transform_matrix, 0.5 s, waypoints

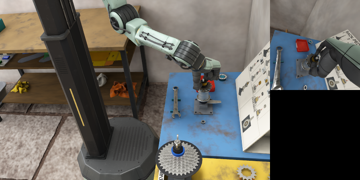R 546 -260 948, 2 3 -100, 61 79 4, 18, tips 22 30 128, 24 82 131, 8 53 78, -13 51 69. Base. Camera 490 -1179 1679, -20 76 -62, 98 14 -14
matrix: -0.789 0.614 0.018 0.546 0.614 0.789 0.031 -0.260 0.004 0.035 -0.999 0.948; gripper: 0.018; thumb: 0.022 0.030 0.128; index: 0.024 0.082 0.131; middle: 0.008 0.053 0.078; ring: -0.013 0.051 0.069
base: 0.000 0.000 0.000

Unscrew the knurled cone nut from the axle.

matrix: -0.148 0.988 0.039 0.545 0.989 0.148 0.003 -0.262 -0.003 0.040 -0.999 0.948; gripper: 0.017; thumb: 0.022 0.031 0.128; index: 0.023 0.082 0.131; middle: 0.008 0.053 0.090; ring: -0.013 0.048 0.079
